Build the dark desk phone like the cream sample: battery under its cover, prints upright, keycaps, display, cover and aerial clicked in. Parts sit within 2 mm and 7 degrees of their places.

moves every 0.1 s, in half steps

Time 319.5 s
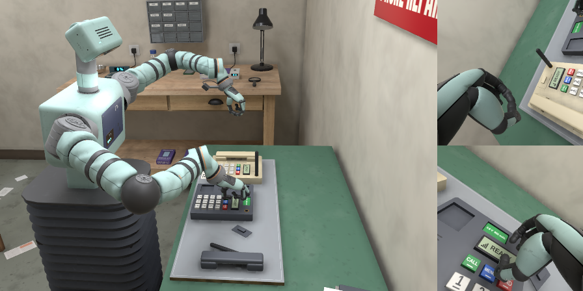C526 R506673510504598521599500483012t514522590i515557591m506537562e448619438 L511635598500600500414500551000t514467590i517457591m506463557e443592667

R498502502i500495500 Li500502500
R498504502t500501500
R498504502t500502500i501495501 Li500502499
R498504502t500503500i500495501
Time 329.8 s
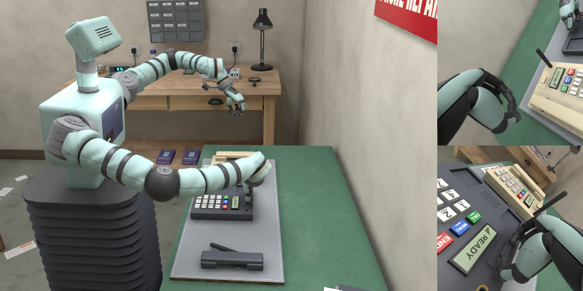C526 R516676516492600501507500600013t514521591i514555592m505538553e458622455 L511635598500600500414500551000t514466590i517457591m506463557e443592667

hold
R498504498t500511495i502489495
R498510498t501516492i503484492
R496518499
R496526499
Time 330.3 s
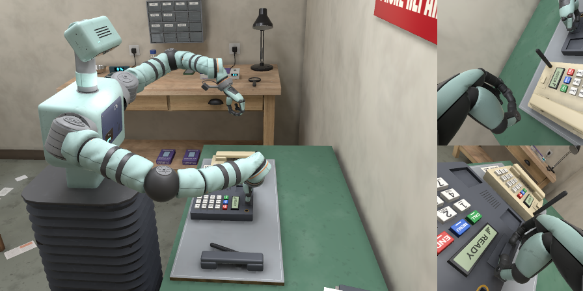C526 R516676516493600501507500600013t515521591i514555592m505538553e458623456 L510634598500600500414500551000t514466590i517457591m506463557e443592667

R496526499t501516493i503484492
R496522499 Li500502499
R496508499
R498496500
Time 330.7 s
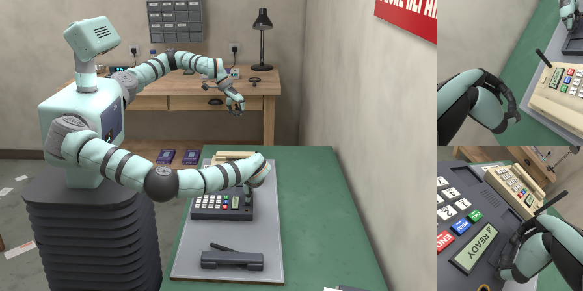C526 R516677516493600501507500600013t515521590i514556591m505538553e458623456 L510635598500600500414500551000t514466590i517457591m506463557e443592666

R498494500
R496494499
hold
hold
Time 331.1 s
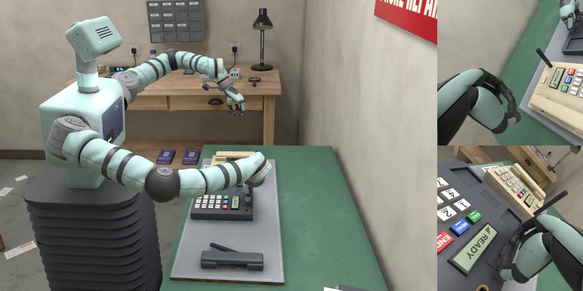C526 R516677516492600500507500600013t515521591i515555592m505538553e458623455 L511635598500600500414500551000t514466590i517457591m506463557e443592667

Rt500509496i501491496
R498498498t500500499i500500499
R498496498t500499500i500501500
Rt500498500i500502500
R498494498t500497500i500503500
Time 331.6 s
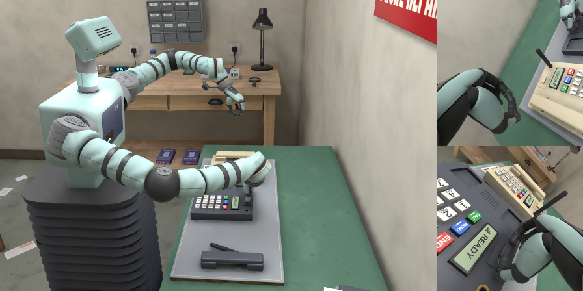C526 R516676516492600501507500600013t515521591i514555592m505538553e458623455 L510635598500600500414500551000t514466590i517457591m506463557e443592667

R498494498t500499500m500499503
R498488500m500500505
R496480501m500500505
R496468499m500500505
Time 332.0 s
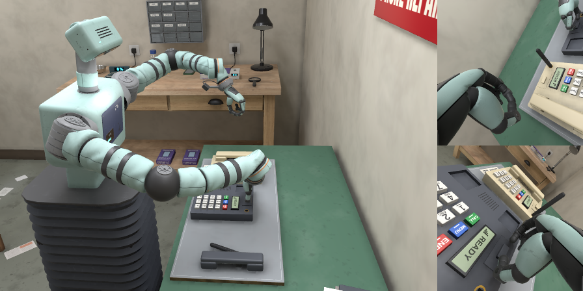C526 R516675516492600501507500600016t515519591i514558592m505537556e458622455 L511635598500600500414500551000t514466590i517457591m506463557e443592667

R498460498m500500504
R498472498m500499504
hold
hold
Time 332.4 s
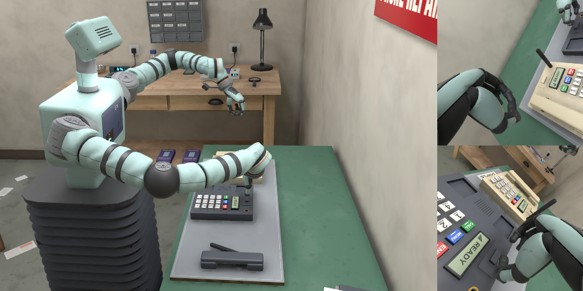C526 R516669516492600501507500600015t515519591i514558592m505536562e458619454 L511635598500600500414500551000t514466590i517457591m506463557e443592667

hold
Ri500501501m500500501
Rt500496506i499507508m500501510
Rt500485512i500519513m499512529
Rt501476512i502525511m498532540
Rt499475507i504521505m499549533
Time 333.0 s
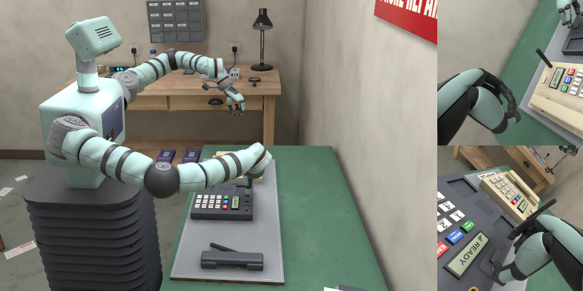C526 R516669516492600501507500600040t515507602i514576604m504545589e458619454 L511635598500600500414500551000t514466590i517457591m506463557e443592667

Rt498483502m500540517
Rt498491499i502506499m500525502
Rm500512499
hold
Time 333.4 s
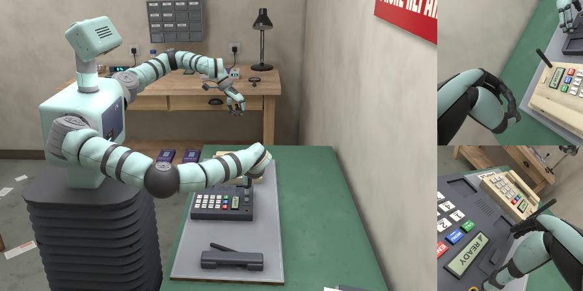C526 R516669516492600501507500600081t513490603i517589604m504586605e458619454 L511635598500600500414500551000t514466590i517457591m506463557e443592667

hold
R495484485t500509501i500492501m500493500
R492472469t500515501i500487501m500487500
R486474446500500498500t500516501i500486501
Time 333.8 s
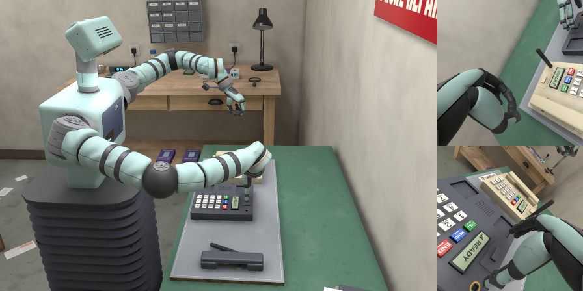C526 R515666513492600501507500600073t513497604i517582605m504583605e457618451 L511635598500600500414500551000t514466590i517457591m506463557e443592667

R481482422t499513500i500488500m500488500e472486448
R479490406500500498500t500503500i500498500m500498500e465488441
R477494398499500496500t500512500i500492500m500494500
R477496397t500503500i500497500
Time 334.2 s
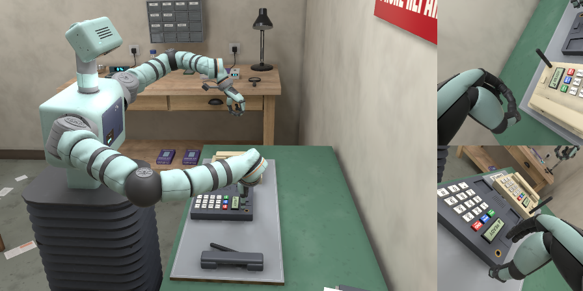C526 R511664493495600500507500600053t513508605i517573605m504574605e449615438 L510635598500600500414500551000t514466590i517457591m506463557e443592667

R475496397500500498500i500496500m500495500
R475498399499502496500t500504500i500497500m500498500
R477498398499502496500t500499500i500499500m500498500
R477502400499500496500
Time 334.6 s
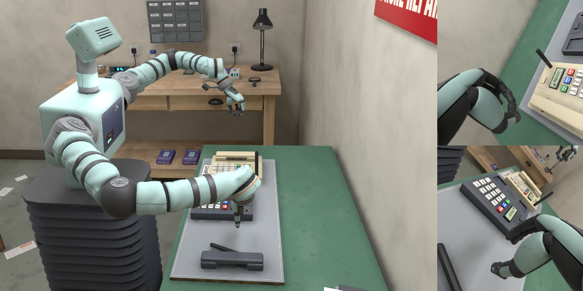C526 R506664470498600500508500600043t513513605i517568605m504570605e438614427 L510635598500600500414500551000t514466590i517457591m506463557e443592667

R478506404t500497500
R480510416500500498500e476494482
R485516432
R490522455
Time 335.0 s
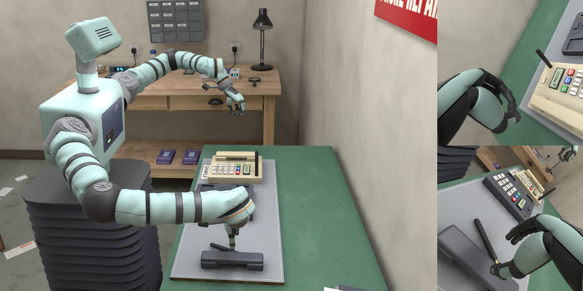C526 R502666453500600501508499600046t513510605i517568605m504569605e432614422 L510635598500600500414500551000t514466590i517457591m506463557e443592667

R492524477
R496514491
R498504498
hold
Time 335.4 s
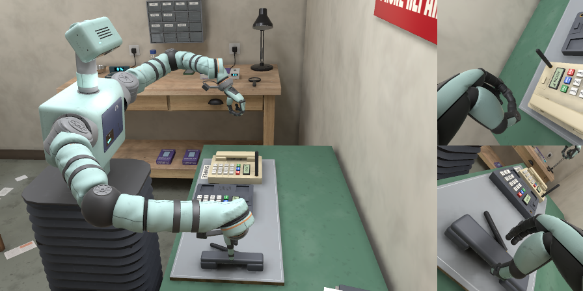C526 R501671448500600500508500600046t513510605i517568605m504569605e431616422 L511635598500600500414500551000t514466590i517457591m506463557e443592667

hold
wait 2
R498496502
R499496504
hold
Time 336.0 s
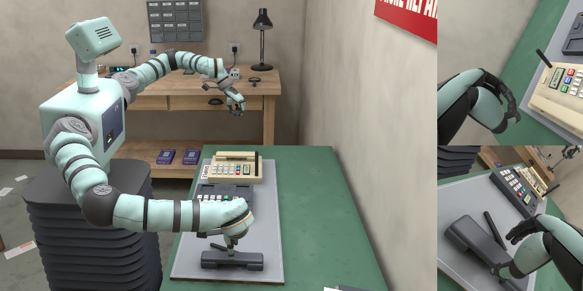C526 R501671449500600500508500600046t513510605i517568605m504569605e431616422 L511635598500600500414500551000t514466590i517457591m506463557e443592667

hold
hold
R496500501500502498500
R496506501
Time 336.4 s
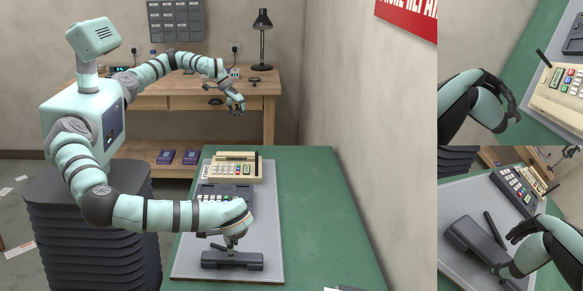C526 R501671449500600500509500600046t513510605i517568605m504569605e431616422 L511635598500600500414500551000t514466590i517457591m506463557e443592667

R498506500
R500506500
R498508500
R498510500
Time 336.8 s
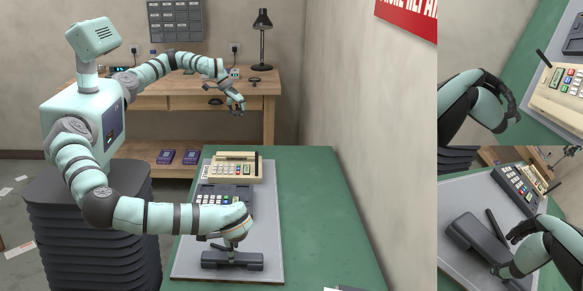C526 R501673449500600500509500600046t513510605i517568605m504569605e431617422 L511635598500600500414500551000t514466590i517457591m506463557e443592667

R498510502
R496510503
R496510501
R498508500
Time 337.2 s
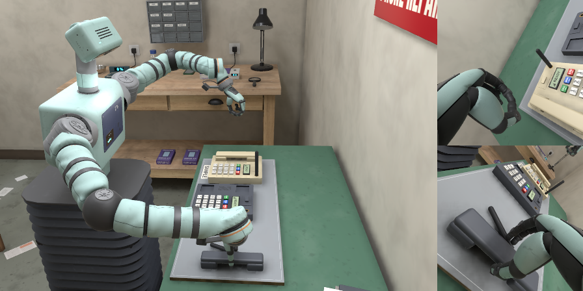C526 R501676449500600500509500600046t513510605i517568605m504569605e431619423 L511635598500600500414500551000t514466590i517457591m506463557e443592667

hold
R498498500
R498498500
hold
Rt500503500i501497500m500497500
Rt500505500i501495500m500495500
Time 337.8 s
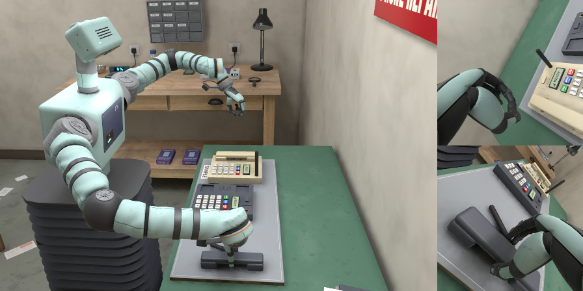C526 R501677449500600500509500600044t513511605i518567605m504568605e431619423 L511635598500600500414500551000t514466590i517457591m506463557e443592667

hold
Rt500505500i500495500m500495500
Rt500504500i500495500m500495500
Rt500504500i500495500m500495500
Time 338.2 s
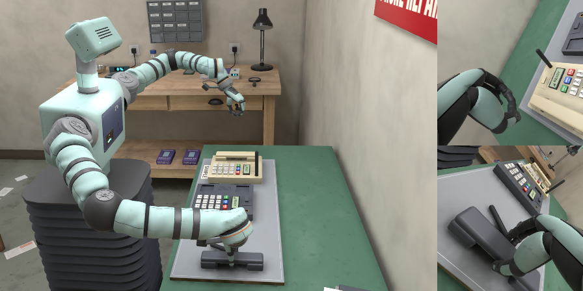C526 R501677449500600500509500600034t513515605i518562606m504562605e431619423 L511635598500600500414500551000t514466590i517457591m506463557e443592667

Rt500499500i500499500m500495500
Rt500510498i499494498m500498499
Rt501521495i499488497m500495498
Rt502529491i499483495m500493497
hold
R498492500t503527491i500482495m500491497
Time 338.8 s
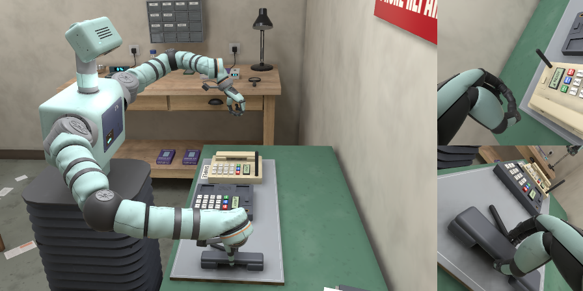C526 R501677449500600500509500600030t512518604i518560605m504561605e431619423 L511635598500600500414500551000t514466590i517457591m506463557e443592667

R498488500
R498484500
R498480500
R496484501
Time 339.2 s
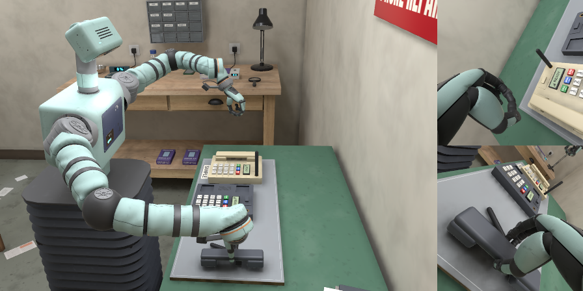C526 R502675449501600500509500600030t513518604i519560605m504561605e431618423 L511635598500600500414500551000t514466590i517457591m506463557e443592667

R496490503
hold
R498496500
R498494502
R498476509
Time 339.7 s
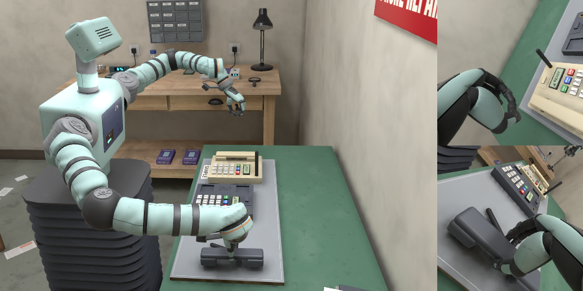C526 R501674449500600500509500600030t513518604i519560605m504561605e431617423 L511635598500600500414500551000t514466590i517457591m506463557e443592667

R496456521
R495452550
R493458574
R492470591
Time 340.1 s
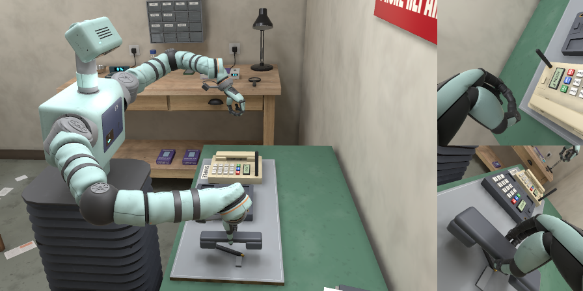C526 R501665459501600500509500600030t513518604i519560605m504561605e431614422 L510635598500600500414500551000t514466590i517457591m506463557e443592667

R494480599e523492514
R494488599500500502500
R492494599
R492496599500500500500
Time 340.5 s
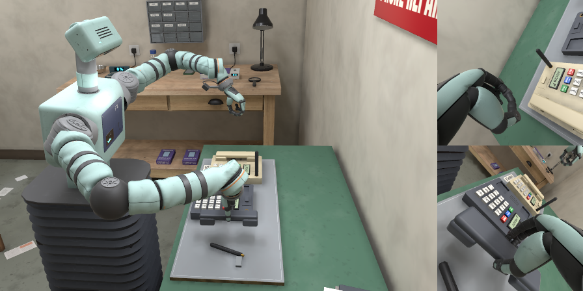C526 R500663481499600499509501600030t513518604i519560605m504561605e436613425 L511635598500600500414500551000t514466590i517457591m506463557e443592667

R492496599
R492496599500502500500
R492496599
R492496599500500500500
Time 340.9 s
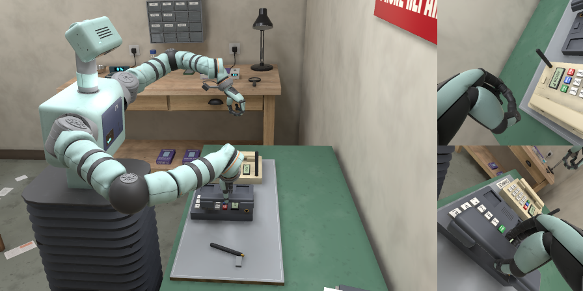C526 R499663500499600498510502600030t513518604i519560605m504561605e445615433 L511635598500600500414500551000t514466590i517457591m506463557e443592667

R492496599
R494498597500500500500
R493500595e543500559
R494502587
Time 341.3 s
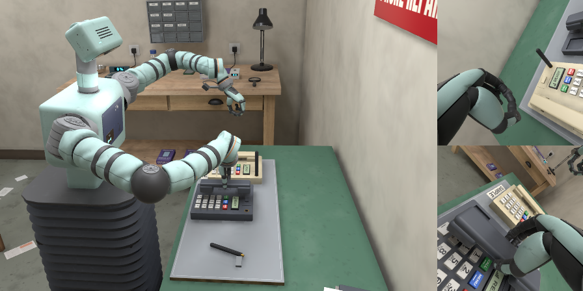C526 R498664522499600498509502600030t513518604i519560605m504561605e454615445 L511635598500600500414500551000t514466590i517457591m506463557e443592667

R493506572
R494514544
R495522517
R496514503
